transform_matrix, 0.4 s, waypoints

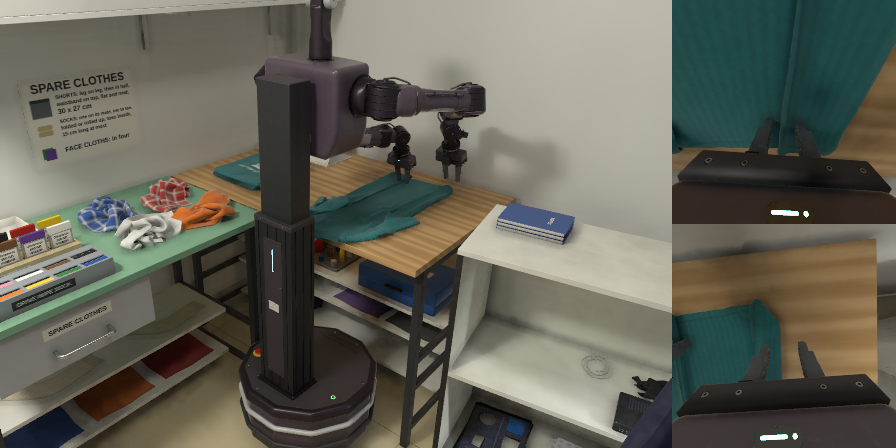R 623 -192 893, 26 0 -96, 0 -100 0, 40. L 636 37 819, 26 2 -97, 0 100 2, 32. Base. Camera -1246 -1131 1661, 70 57 -43, 64 -77 2
right matrix: 0.964 -0.004 0.264 0.623 -0.003 -1.000 -0.004 -0.192 0.264 0.003 -0.964 0.893; gripper: 0.040
left matrix: -0.966 0.002 0.259 0.636 0.008 1.000 0.022 0.037 -0.259 0.023 -0.966 0.819; gripper: 0.032
base: 0.000 0.000 0.000

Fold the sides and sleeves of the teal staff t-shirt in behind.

left matrix: -0.966 -0.007 0.258 0.636 0.002 0.999 0.034 0.043 -0.258 0.033 -0.966 0.818; gripper: 0.022
